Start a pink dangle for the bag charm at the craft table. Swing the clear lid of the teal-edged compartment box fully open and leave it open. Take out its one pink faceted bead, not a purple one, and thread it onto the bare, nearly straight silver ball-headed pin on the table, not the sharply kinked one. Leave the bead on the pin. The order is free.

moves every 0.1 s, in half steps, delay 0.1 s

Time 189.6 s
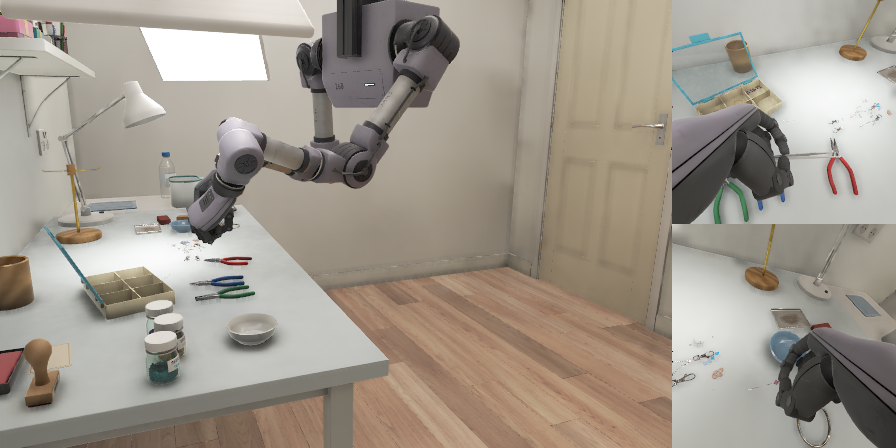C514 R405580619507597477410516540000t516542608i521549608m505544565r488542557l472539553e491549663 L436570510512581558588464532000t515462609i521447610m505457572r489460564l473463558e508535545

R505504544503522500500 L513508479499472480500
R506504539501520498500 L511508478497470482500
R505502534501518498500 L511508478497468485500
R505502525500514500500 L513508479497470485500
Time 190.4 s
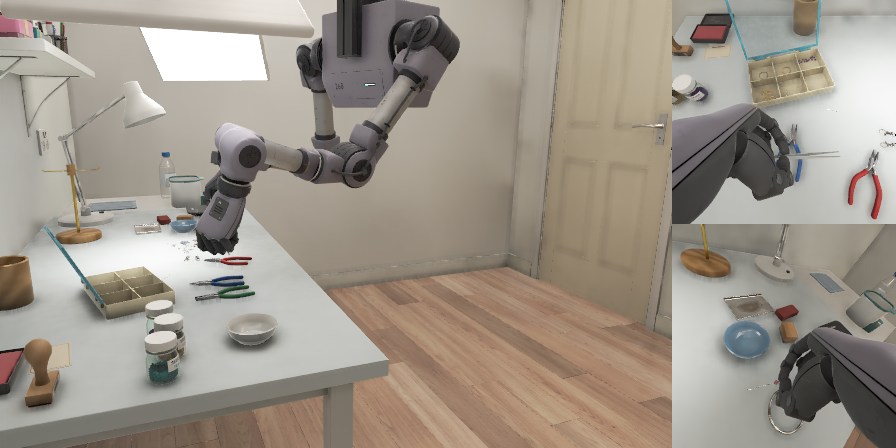C514 R406581630502598478420515558000t516542608i521549608m505544565r488542557l472539553e491547673 L441574501505581559555449566000t515462609i521447610m505457572r489460564l473463558e508535545

L511508475494468489500
L511508478494468489500
L511506478492470491500
L509504481494476492500
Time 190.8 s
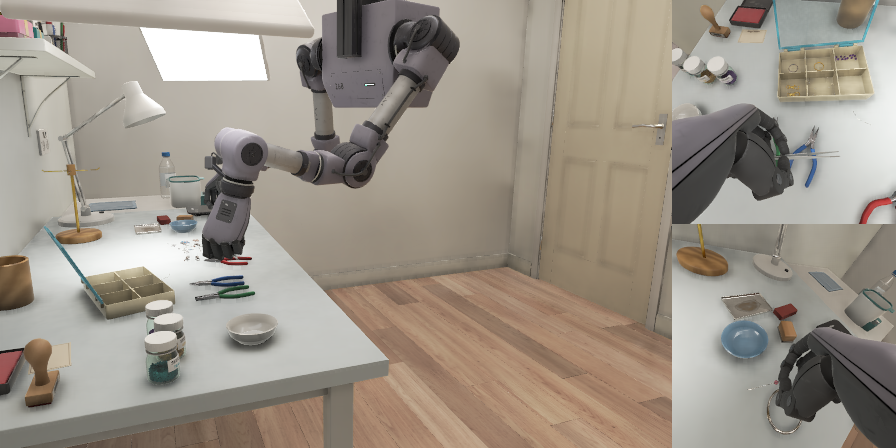C514 R406581630502598478420515559000t516542608i521549608m505544565r488542557l472539553e491547673 L443576495498583556533448579000t515462609i521447610m505457572r489460564l473463558e508535546

L505504488497484495500
L502502494497492497500
hold
L500500500500500500500
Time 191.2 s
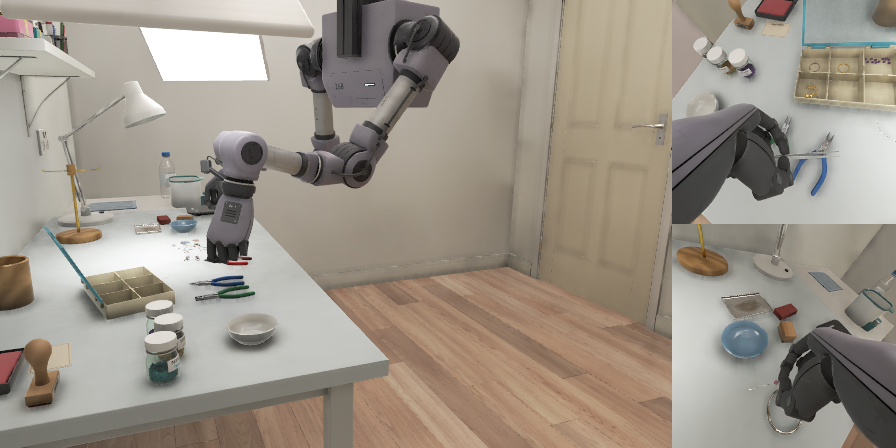C514 R406581630502598478420515559000t516542608i521549608m505544565r488542557l472539553e491547673 L444576493495585553523450583000t515462609i521447610m505457572r489460564l473463558e508535546

hold
hold
L503502497498494499500
L505502491497488497500
L506504484494480498500
